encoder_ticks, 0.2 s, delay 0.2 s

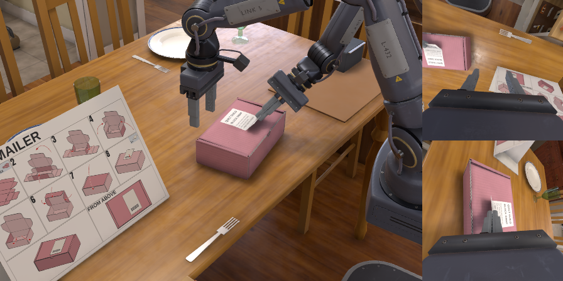R joints -27 54 -15 112 132 29 -40, 504 52 101, 45 61 -65, 78 7 62, 0. L joints -24 33 -47 83 4 67 -11, 506 317 251, 0 1 -100, -11 99 1, 61. Torso joints 513. Base. Camera -94 1161 941, 45 -66 -59, -82 -57 0
1738,2659,1877,3321,3548,2375,1596,0,1770,2428,1513,2988,2097,2811,1918,61,513,0,0,2048

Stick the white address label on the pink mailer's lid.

1737,2660,1876,3322,3549,2374,1596,15,1770,2428,1513,2988,2097,2811,1918,61,513,0,0,2048
